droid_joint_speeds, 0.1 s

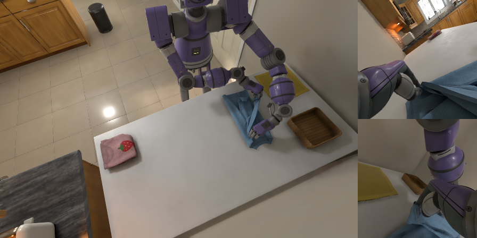R joints 51 -15 -89 81 -13 -54 59, 308 345 882, 24 31 -92, 62 68 39, 0, tips 4 56 116, 20 36 116, 6 46 63, -11 43 56. L joints 62 43 -57 54 -55 56 88, 540 238 840, 13 -28 -95, -37 88 -31, 0, tips 15 -40 123, 17 -55 125, 7 -45 63, -10 -43 56. Torso joints 493. Base. Camera 888 -149 1833, -47 -2 -88, 13 99 -9

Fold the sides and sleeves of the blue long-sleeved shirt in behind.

[-0.09, -0.04, 0.11, 0.12, 0.06, -0.41, 0.02, 1.00, 0.000, 0.000, 0.000, 0.000, 0.000, 0.000, 0.000, 0.000, 0.000, 0.000, 0.000, 0.000, 0.00, 0.00, 0.00, 0.00, 0.00, 0.00, 0.00, 1.00, 0.000, 0.000, 0.000, 0.000, 0.000, 0.000, 0.000, 0.000, 0.000, 0.000, 0.000, 0.000, 0.000, 0.000, 0.000, 0.00]
